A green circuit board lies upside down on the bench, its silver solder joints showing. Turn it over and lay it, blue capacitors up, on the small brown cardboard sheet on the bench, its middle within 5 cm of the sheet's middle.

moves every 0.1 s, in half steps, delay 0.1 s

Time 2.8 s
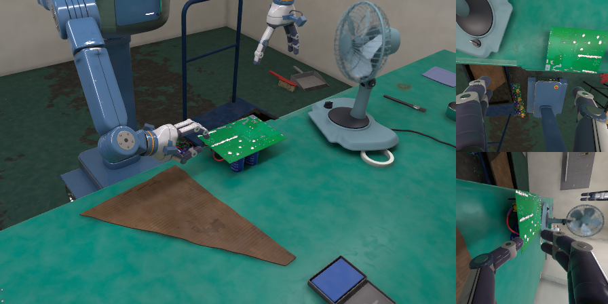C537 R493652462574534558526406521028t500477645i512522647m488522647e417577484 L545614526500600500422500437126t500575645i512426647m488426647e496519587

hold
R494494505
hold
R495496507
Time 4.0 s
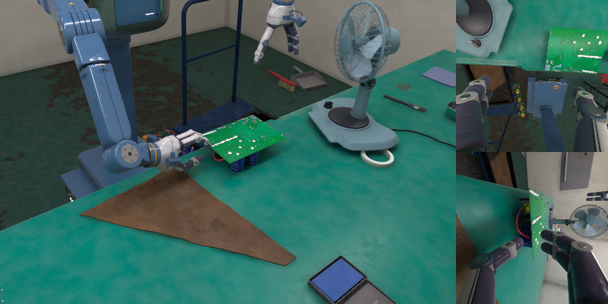C537 R495662465575531559525405519028t500477645i512522647m488522647e418586485 L545614526500600500422500437126t500575645i512426647m488426647e496519587

R531512539
R530502538
R526498533
R519498531
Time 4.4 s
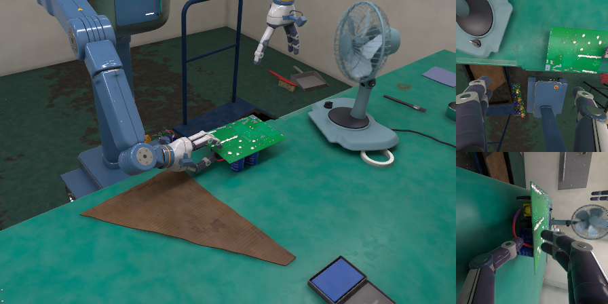C537 R504664471575529559523404518028t500477645i512522647m488522647e423591489 L545614526500600500422500437126t500575645i512426647m488426647e496519587

R511498527
R507498522
hold
R493498513
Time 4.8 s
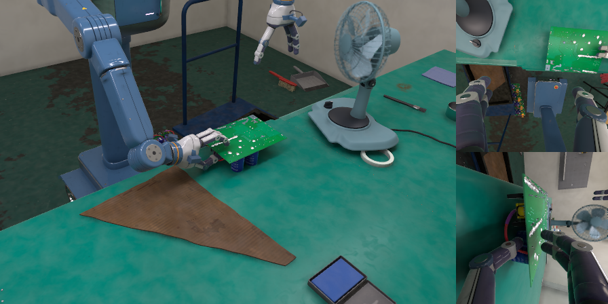C537 R507665473576529559523404519028t500477645i512522647m488522647e425591490 L545614526500600500422500437126t500575645i512426647m488426647e496519587

hold
hold
Rt500505500i500495500m500495500
hold
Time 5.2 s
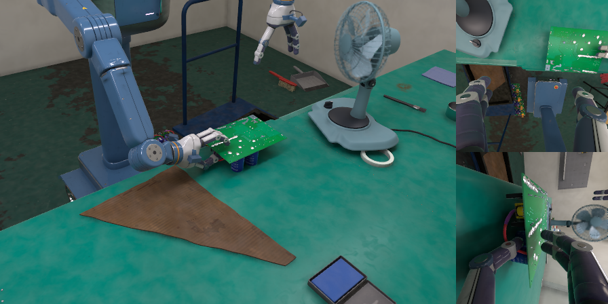C537 R507664473576529558523404519027t500477645i512522647m488522647e425590490 L545614526500600500422500437126t500575645i512426647m488426647e496519587

Rt500505500i500495500m500495500
Rt500505500i500495500m500495500
Rt500505500i500495500m500495500
Rt500505500i500495500m500495500
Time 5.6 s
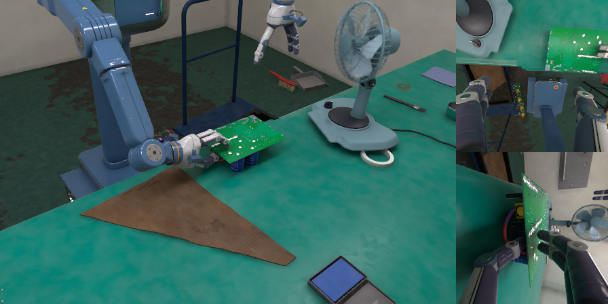C537 R507664473576529558523404519015t500484645i512516647m488516647e425590490 L545614526500600500422500437126t500575645i512426647m488426647e496519587

Rt500505500i500495500m500495500
Rt500505500i500495500m500495500
Rt500505500i500494500m500494500
Rt500505500i500499500m500497500
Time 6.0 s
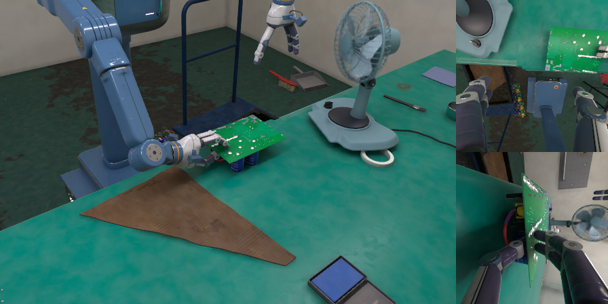C537 R507664473576529558523404519003t500490645i512511647m488510647e425590490 L545614526500600500422500437126t500575645i512426647m488426647e496519587

R491498512t500503498i500497498m500497498
R493486511498500504500t500513493i500488494m500489494
R497470510497500505500t500522486i500480490m500480490
R501450507495500507500t500528482i500478489m500479489
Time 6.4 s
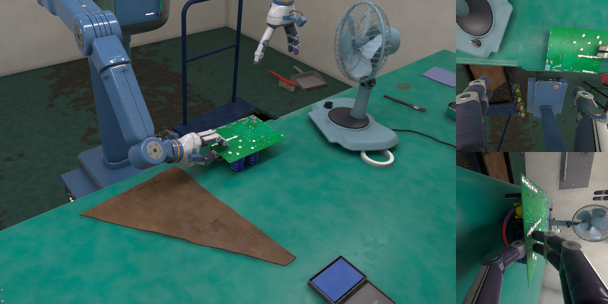C537 R508662473575532558524405520000t500492645i512507645m488506645e426586490 L546614526500600500422500437126t500575645i512426647m488426647e496519587

R500436510493500508500t500528481i500480489m500482490
R501422514491500512500t500529481m500483491
R508408519490500513500t500528481i500478488
R513394520488502514500m500484492
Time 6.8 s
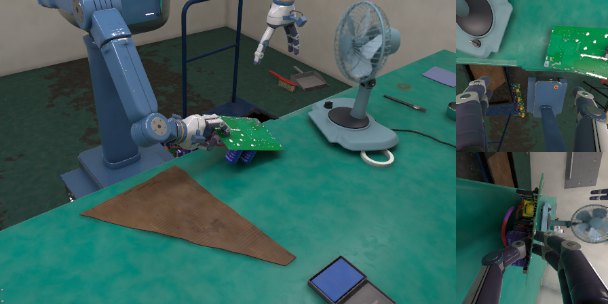C537 R509650475573539556531408524000t500493644i512508646m488504644e427573491 L545614526500600500422500437126t500575645i512426647m488426647e496519587

R516390520487506516500
R514398512486512518500
R512408503486518521500t500526483m500480488
R507426492488524520500
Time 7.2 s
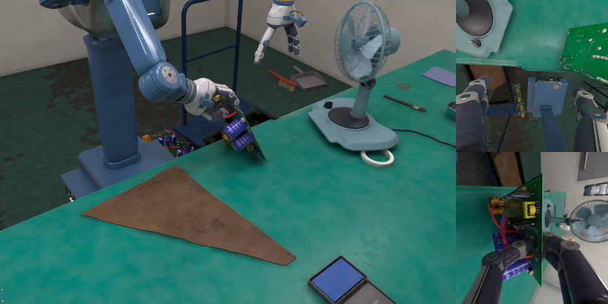C537 R513629477570557544548418531000t500494643i512508647m488508647e427545503 L546614526500600500422500437126t500575645i512426647m488426647e496519587

R500440490491528517500
R494454487492530516500
R489462483495532517500
R482470484497534515500
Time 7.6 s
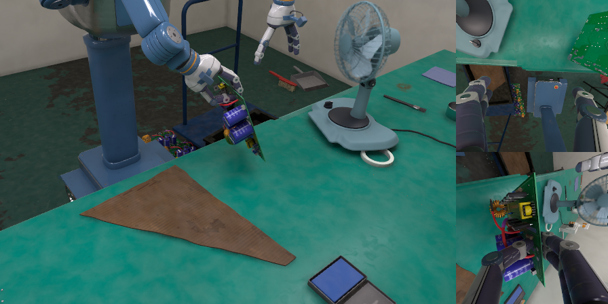C537 R513621472569568525564427523000t500495643i512506646m488507646e426533512 L546614526500600500422500437126t500575645i512426647m488426647e496519587

R479474483497536515500
R478478485498534514500
R476480483497534512500
R475484484499534511500
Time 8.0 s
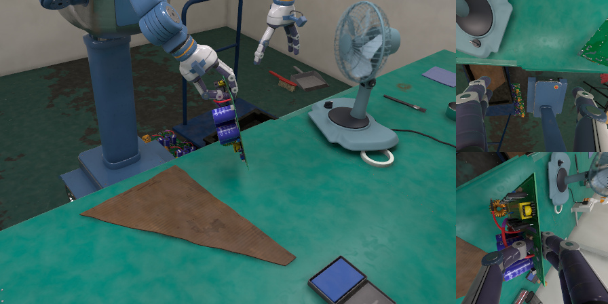C537 R510618467565575508575434509000t500495643i512506646m488507646e424528517 L545614526500600500422500437126t500575645i512426647m488426647e496519587

R474484483500536513500
R474486483501536512500
R474484483501536512500
R473486485503536510500
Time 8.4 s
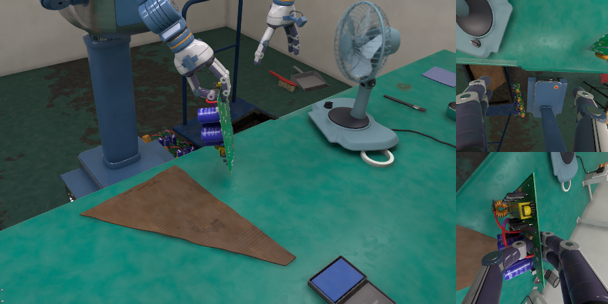C537 R505617462558581491580441488000t500495643i512506646m488507646e423524523 L545614526500600500422500437126t500575645i512426647m488426647e496519587

R472486484503538510500
R472488484504536512500
R473490485506536511500
R473490485505536509500
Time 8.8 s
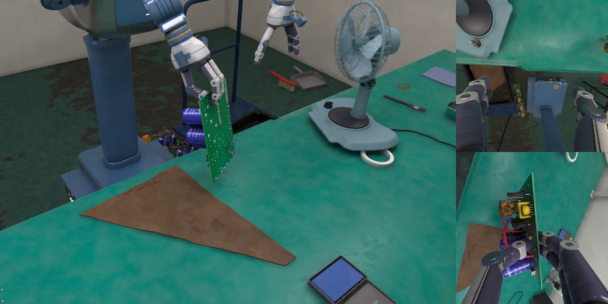C537 R499616455545587478578450462000t500495643i512506646m488507646e424523526 L546614526500600500422500437126t500575645i512426647m488426647e496519587

R475488484505536509500
R474486483506538508500
R475488484506536508500
R475490484509536508500
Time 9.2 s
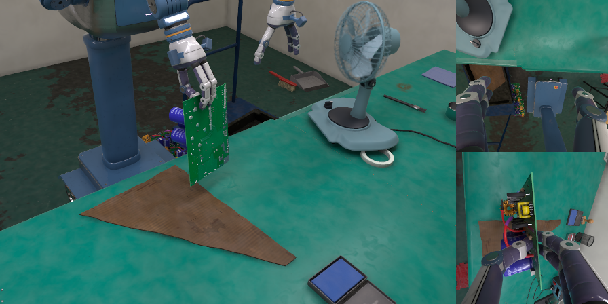C537 R494615450532590471567457440000t500494643i512506646m488507646e424523525 L546614526500600500422500437126t500575645i512426647m488426647e496519587

R475492484509536508500
R473490485508538507500
R474488487509536505500m500479489
R474488487509536505500
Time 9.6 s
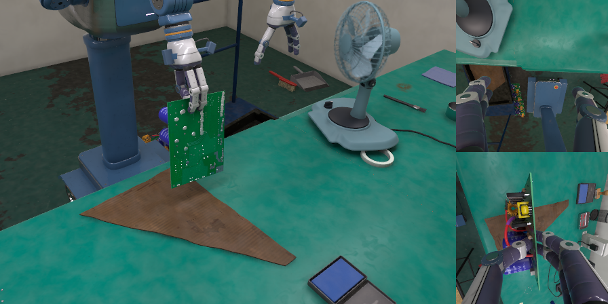C537 R490615446521593470553464424000t500494643i512506646m488507646e425525523 L546614526500600500422500437126t500575645i512426647m488426647e496519587

R477490487509536505500
R477492487511538504500
R477490487511538504500
R477490490512536503500
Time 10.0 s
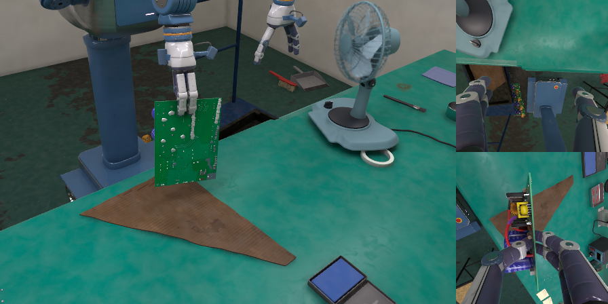C537 R485615441508596474529473408000t500494643i512506646m488507646e425529516 L546614526500600500422500437126t500575645i512426647m488426647e496519587

R478490492511536501500
R478492492511536501500
R479490493513534500500
R481490495514534499500
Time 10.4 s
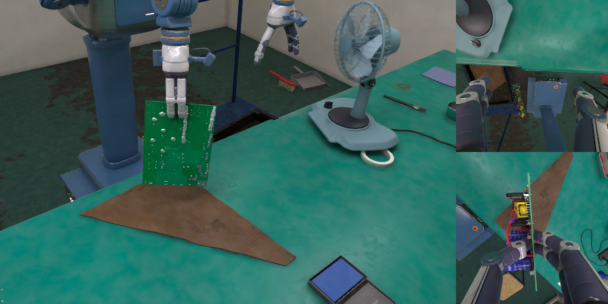C537 R481615438501598481507481402000t500494644i512506646m488506646e425533512 L545614526500600500422500437126t500575645i512426647m488426647e496519587

R479494496514536499500
R478498502514536499500
R478500505516536498500
R478500507516534498500t500527482m500480490
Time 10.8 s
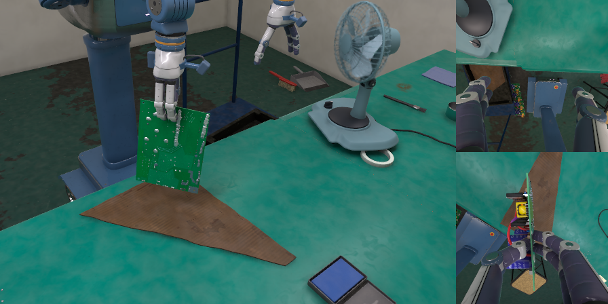C537 R478615436498600493478493403000t500494644i512506646m488506646e424539504 L545614526500600500422500437126t500575645i512426647m488426647e496519587

R477504510519534498500
R478506515519534498500
R478510520519534495500
R477510523521534494500
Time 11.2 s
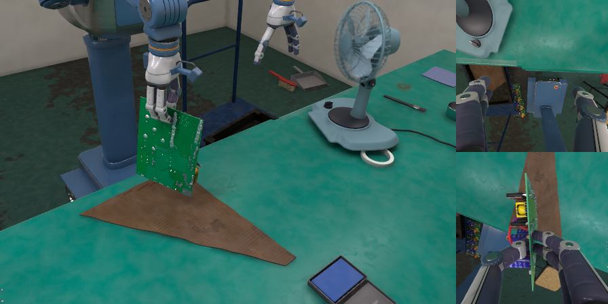C537 R476615435500600504456503410000t500494644i512506646m488506646e423544500 L545614526500600500422500437126t500575645i512426647m488426647e496519587

R479510522521534494500
R480510523519534492500
R483512524518532491500
R485510522518532488500
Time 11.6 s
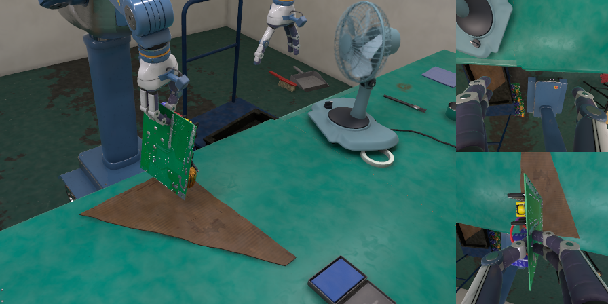C537 R476616435511598515434518427000t500493644i512507646m488506646e419546495 L545614526500600500422500437126t500575645i512426647m488426647e496519587

R486510521519532485500t500528481m500481491
R489508519518530484500
R493506513516530482500
R495504509514530479500
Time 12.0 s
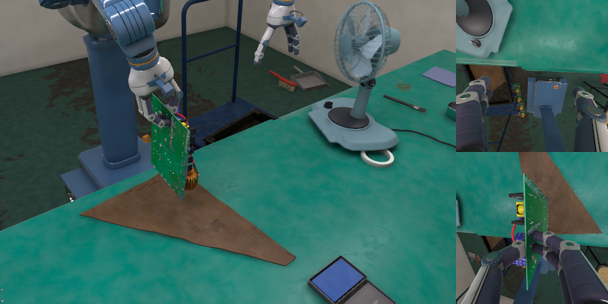C537 R477617435524595521424532443000t500493644i512507646m488506646e415545494 L545614526500600500422500437126t500575645i512426647m488426647e496519587

R498502504513530477500
R500500497511530476500
R503498490509528473500
R502498483508526471500
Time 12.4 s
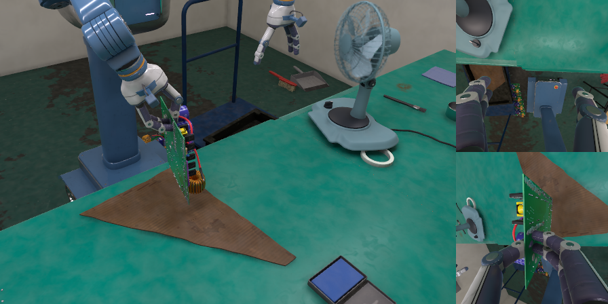C537 R479619433546586521420551467000t500493645i512507646m488506646e408544491 L545614526500600500422500437126t500575645i512426647m488426647e496519587

R499500480508526471500
R500506477508526468500
R500508474507526467500
R500510472504526466500
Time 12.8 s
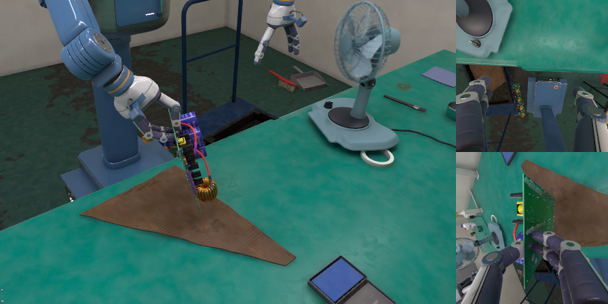C537 R481621427563576517426565482000t500493645i512507646m488507646e404545488 L545614526500600500422500437126t500575645i512426647m488426647e496519587

R501508469504524466500
R501508466503522465500t500530479m500482491
R501510463501522466500
R501510466500522467500
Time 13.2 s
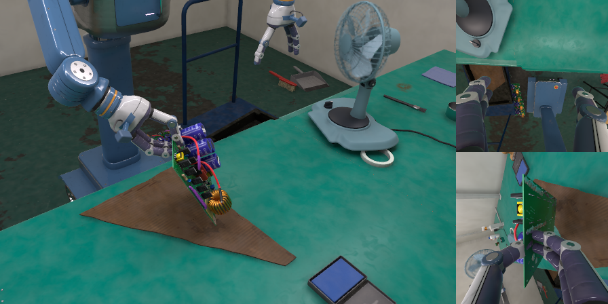C537 R483625418582558505442582498000t500493645i512508646m488507646e400552483 L546614526500600500422500437126t500575645i512426647m488426647e496519587

R502508470498518468500
R499504476498516471500
R498500481497514477500
R497498490498510481500
